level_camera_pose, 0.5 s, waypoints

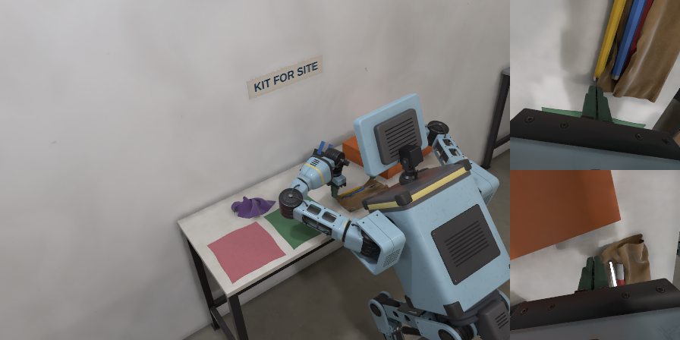R 417 1178 1560, 1 100 0, 49 -1 -87, 2. L 215 1179 1449, -1 100 1, 47 1 -88, 1. Base. Camera 1213, -7 56 82, 99 13 0
R604794640501600500549499413002 L554795612499600501547501412001 B500500500

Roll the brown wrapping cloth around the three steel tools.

R604791640500600499549499413000 L554791612499600501547501412000
